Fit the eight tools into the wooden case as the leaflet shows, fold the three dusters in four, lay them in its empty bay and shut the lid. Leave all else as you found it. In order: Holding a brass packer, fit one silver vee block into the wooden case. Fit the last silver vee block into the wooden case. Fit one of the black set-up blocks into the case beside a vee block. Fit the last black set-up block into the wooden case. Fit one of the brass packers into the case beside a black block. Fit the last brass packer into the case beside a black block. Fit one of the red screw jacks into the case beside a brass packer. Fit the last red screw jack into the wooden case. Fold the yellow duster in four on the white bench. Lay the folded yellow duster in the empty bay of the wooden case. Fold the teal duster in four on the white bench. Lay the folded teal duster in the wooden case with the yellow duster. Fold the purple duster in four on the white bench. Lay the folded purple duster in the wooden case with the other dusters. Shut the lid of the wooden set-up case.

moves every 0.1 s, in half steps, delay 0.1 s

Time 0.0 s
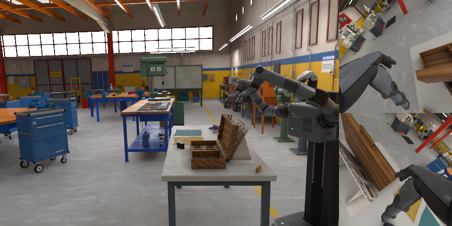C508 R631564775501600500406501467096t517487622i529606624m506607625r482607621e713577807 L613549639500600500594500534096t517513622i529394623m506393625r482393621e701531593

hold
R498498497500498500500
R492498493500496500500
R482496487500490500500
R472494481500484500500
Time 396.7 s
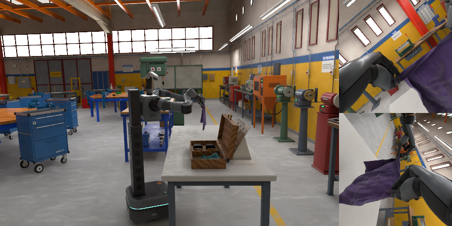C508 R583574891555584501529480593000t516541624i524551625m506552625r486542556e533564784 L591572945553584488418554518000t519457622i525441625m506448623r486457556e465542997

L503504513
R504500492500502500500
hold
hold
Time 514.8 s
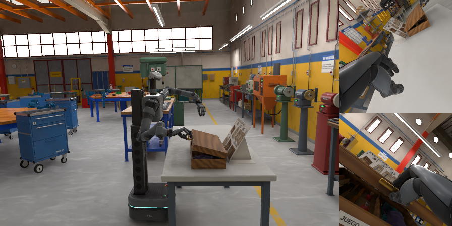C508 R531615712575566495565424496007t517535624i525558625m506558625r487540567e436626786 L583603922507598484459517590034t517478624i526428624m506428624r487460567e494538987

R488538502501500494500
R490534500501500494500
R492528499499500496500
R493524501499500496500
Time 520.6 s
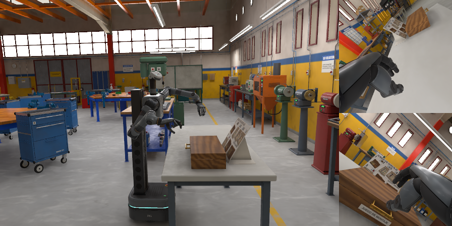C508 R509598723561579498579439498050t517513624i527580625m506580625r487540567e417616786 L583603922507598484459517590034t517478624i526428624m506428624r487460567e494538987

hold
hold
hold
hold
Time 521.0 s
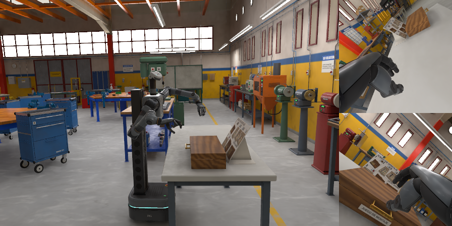C508 R509598723562579498579438498050t517513624i527580625m506580625r487540567e417616786 L583603922507598484459517590034t517478624i526428624m506428624r487460567e494538987

hold
hold
hold
hold
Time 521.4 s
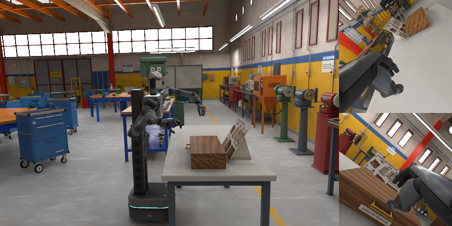C508 R509598723562579498579438498050t517513624i527580625m506580625r487540567e417616786 L583603922507598484459517590034t517478624i526428624m506428624r487460567e494538987

done
